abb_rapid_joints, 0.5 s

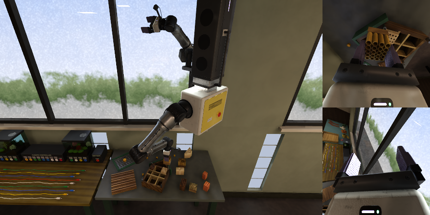R joints 142 -8 -60 60 56 -75 17, 400 175 1212, 90 44 -1, 36 -72 59, 94. L joints 22 43 -89 120 24 -79 -63, 198 152 173, 0 0 -100, -55 84 0, 50. Torso joints 703. Base. Camera -566 891 1189, 67 -59 -44, -66 -75 0
T_ROB_R: MoveAbsJ [142.1,-7.7,-60.4,60.3,56.4,-74.6,17.1], vmax, fine, tool0;
T_ROB_R: g_MoveTo 94.0;
T_ROB_L: MoveAbsJ [22.4,42.5,-88.8,120.3,23.5,-78.8,-62.6], vmax, fine, tool0;
T_ROB_L: g_MoveTo 49.6;
Set_torso [702.7];
Set_base [0.0,0.0,0.0];

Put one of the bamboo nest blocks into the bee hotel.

T_ROB_L: MoveAbsJ [25.5,51.8,-88.8,115.8,28.7,-67.3,-74.2], vmax, fine, tool0;
T_ROB_L: g_MoveTo 40.2;
